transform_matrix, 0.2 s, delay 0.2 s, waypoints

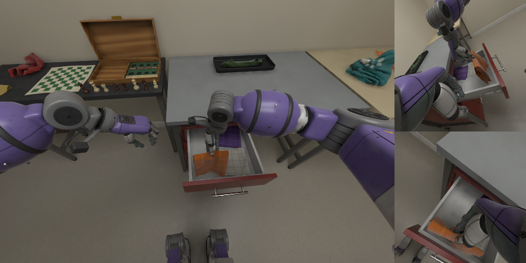R 400 -77 791, -55 0 -84, 84 0 -55, 0, tips 10 36 125, 22 48 125, 5 53 126, -13 48 122. L 415 149 862, 0 0 -100, -34 94 0, 21, tips 15 -29 124, 21 -65 125, 4 -64 125, -13 -65 122. Base. Head -5 55. Camera 171 -6 1260, 57 -5 -82, -9 -100 0
right matrix: 0.002 0.835 -0.550 0.400 1.000 -0.001 0.002 -0.077 0.001 -0.550 -0.835 0.791; gripper: 0.000; thumb: 0.010 0.036 0.125; index: 0.022 0.048 0.125; middle: 0.005 0.053 0.126; ring: -0.013 0.048 0.122
left matrix: -0.940 -0.340 0.000 0.415 -0.340 0.940 -0.002 0.149 0.001 -0.002 -1.000 0.862; gripper: 0.021; thumb: 0.015 -0.029 0.124; index: 0.021 -0.065 0.125; middle: 0.004 -0.064 0.125; ring: -0.013 -0.065 0.122
base: 0.000 0.000 0.000
head: -0.086 0.958

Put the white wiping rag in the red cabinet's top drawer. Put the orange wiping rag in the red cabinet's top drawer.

right matrix: 0.002 0.823 -0.567 0.400 1.000 0.000 0.003 -0.077 0.003 -0.567 -0.823 0.763; thumb: 0.019 0.069 0.109; index: 0.019 0.031 0.117; middle: 0.005 0.043 0.121; ring: -0.013 0.048 0.121
left matrix: -0.942 -0.335 0.001 0.415 -0.335 0.942 -0.004 0.150 0.000 -0.005 -1.000 0.863; thumb: 0.015 -0.028 0.124; middle: 0.004 -0.065 0.126
